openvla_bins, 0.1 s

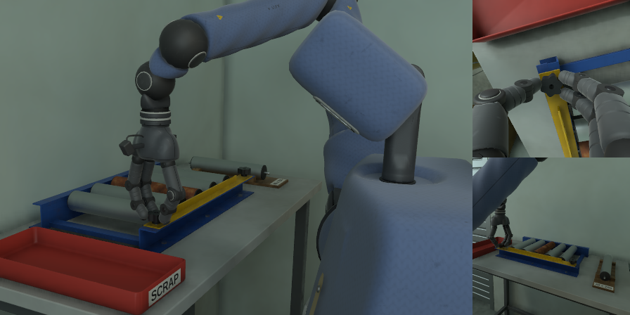R -163 109 1052, -3 98 21, -75 -16 64, 27, tips 0 -27 176, 15 21 177, -15 25 178. Base. Camera 416, 3 -98 -21

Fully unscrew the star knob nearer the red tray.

128 128 128 128 147 132 62 128 126 128 128 132 128 128 130 128 128 128 128
